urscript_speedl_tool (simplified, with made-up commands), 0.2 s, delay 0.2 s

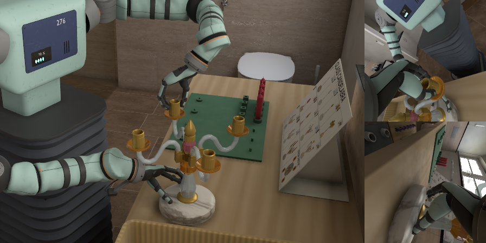R 1 782 1038, 74 59 -32, 44 -8 89, 79, tips 3 -6 103, 13 87 105, 3 84 106. L -8 571 1146, 1 100 -4, 97 0 25, 27, tips 13 -18 104, 20 -57 105, 5 -59 106. Base. Camera 818, 1 48 88, 100 -2 0

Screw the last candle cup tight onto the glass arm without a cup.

right: speedl(in_tool([0.000, 0.000, 0.000, 0.00, 0.00, 0.00]), a=5)
right: rq_move(54)
right: set_thumb([0.000, 0.000, 0.000])
right: set_index([0.000, 0.000, 0.000])
right: set_middle([0.000, 0.000, 0.000])
left: speedl(in_tool([0.000, 0.000, 0.000, 0.00, 0.00, 0.00]), a=5)
left: rq_move(115)
left: set_thumb([0.000, 0.009, 0.000])
left: set_index([0.000, -0.011, 0.000])
left: set_middle([0.000, -0.009, 0.000])
set_base([0.000, 0.000, 0.00])
